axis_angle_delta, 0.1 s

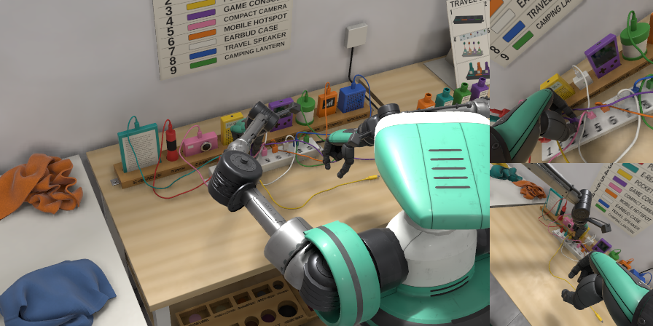R 446 -27 175, -6 16 -99, 95 32 0, 14, tips 15 27 125, 15 68 126, 7 44 74, -10 40 66, -21 39 59. L 706 77 71, -1 -5 -100, -100 -6 2, 0, tips 15 -36 124, 16 -55 126, 6 -45 62, -10 -43 56, -22 -41 51. Base. Camera -598 686 1324, 68 -30 -67, -40 -91 1

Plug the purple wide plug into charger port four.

right position: 0.0 0.0 0.0; gripper: 1.4; thumb: 0.0 0.0 0.0; index: 0.0 0.0 0.0; middle: 0.0 0.0 0.0; ring: 0.0 0.0 0.0; little: 0.0 0.0 0.0
left position: 0.1 0.0 -0.1; rotation: 0.76 -0.28 0.58 0.9; thumb: 0.1 -1.2 -0.4; index: 0.2 1.3 -0.5; middle: 0.0 0.0 0.0; ring: 0.0 0.0 0.0; little: 0.1 0.1 0.1
base: 0.0 0.0 0.0
